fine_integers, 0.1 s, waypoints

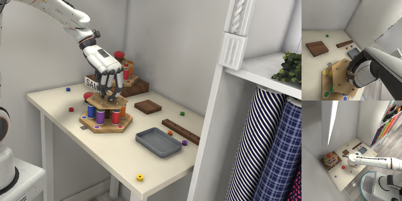R 531 -117 119, 0 -3 -100, -7 -100 3, 16, tips 22 47 176, 34 84 178, 9 84 178, -14 61 80, -31 59 72. Camera -412 -619 587, 86 30 -41, 37 -92 12
53120,-11696,11943,31081,-1045,-37,1587,2206,4700,17641,3389,8386,17758,915,8449,17837,-1415,6056,7955,-3096,5911,7234

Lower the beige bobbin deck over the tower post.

53055,-11655,11381,31085,-773,-44,76,2387,7060,16837,3194,7181,17337,798,7141,17193,-1436,6095,7908,-3034,5907,7236
